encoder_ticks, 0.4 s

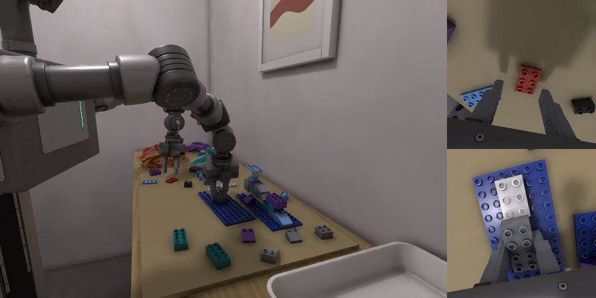R joints 99 -17 -123 64 -48 27 -109, 526 128 36, -7 20 -98, 94 33 0, 31. L joints 109 68 -122 134 -68 5 32, 332 365 56, -10 -18 -98, 86 -51 0, 50. Torso joints 658. Base. Camera 486 -653 361, 7 98 -20, 100 -8 -1
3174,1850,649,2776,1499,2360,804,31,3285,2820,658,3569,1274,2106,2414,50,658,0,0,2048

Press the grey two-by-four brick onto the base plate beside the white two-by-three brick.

3145,1840,627,2748,1506,2361,794,0,3283,2816,657,3558,1275,2111,2409,50,656,0,0,2048
